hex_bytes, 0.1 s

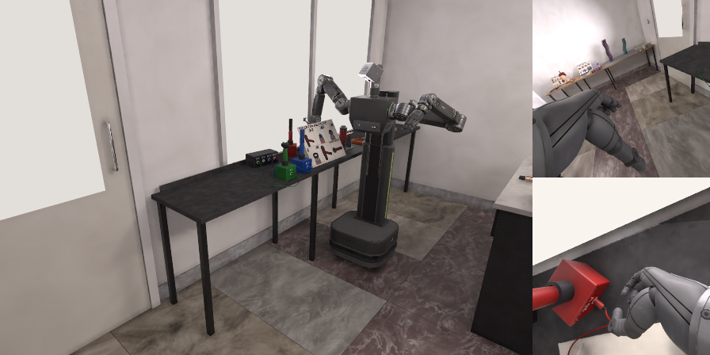R 286 643 2593, -42 50 -76, -14 79 60, 12, tips 14 22 90, 15 57 91, 6 36 62, -8 34 55, -18 33 50. L 761 392 1826, -34 94 7, 56 14 81, 81, tips 13 10 103, 18 -89 104, 3 -90 105, -11 -90 102, -24 -88 86. Base. Camera 743, 0 34 94, 100 1 0

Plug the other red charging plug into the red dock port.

7E67DE71A7CB7E787CD92800800800800800800800800800800800800800800800800800800809801803000800800800800800800800800800800800800800800800800800800
